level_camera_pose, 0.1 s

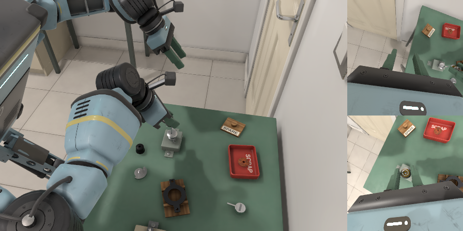R -13 552 503, 51 82 25, 45 0 -89, 28. L 15 504 704, 57 82 -7, -13 1 -99, 44. Base. Camera 662, -1 73 68, 100 1 0
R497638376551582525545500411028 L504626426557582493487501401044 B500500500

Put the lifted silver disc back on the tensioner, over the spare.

R498640377551582525545500411000 L506624431557582496492501400044
